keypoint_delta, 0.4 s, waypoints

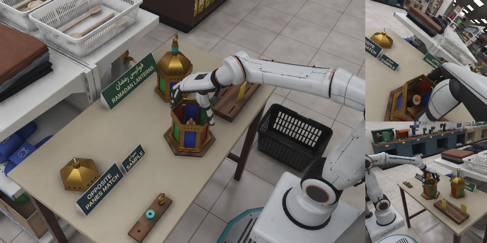R 76 908 842, 1 100 0, -84 1 55, 136, tips 20 -16 175, 30 144 178, 6 140 178, -18 140 173, -39 138 151. Base. Camera 1059, 4 75 66, 100 -5 0

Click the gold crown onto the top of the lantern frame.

R501509500485501509510497492t500526505i500488503m500492500r500497500l500502499 B500500500
